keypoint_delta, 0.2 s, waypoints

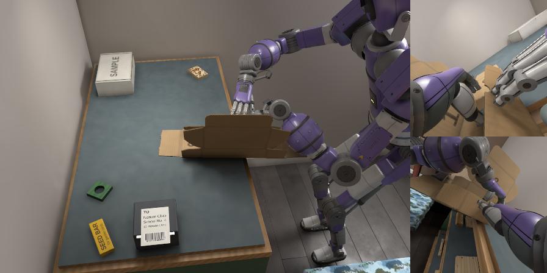R 149 911 1060, -8 96 -28, -27 -29 -92, 29, tips 55 104 74, 26 144 96, 2 153 102, -18 145 97. L 75 890 916, -41 91 -5, 90 41 14, 53, tips 16 -16 119, 21 -84 125, 4 -84 126, -12 -84 122. Base. Camera 1796, 0 69 72, 100 0 0

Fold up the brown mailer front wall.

R496504485503501509500501501t499500500i500500500m500506493r501499500 L499517500516506500485493495t502517502i500499499r500500500 B500500500
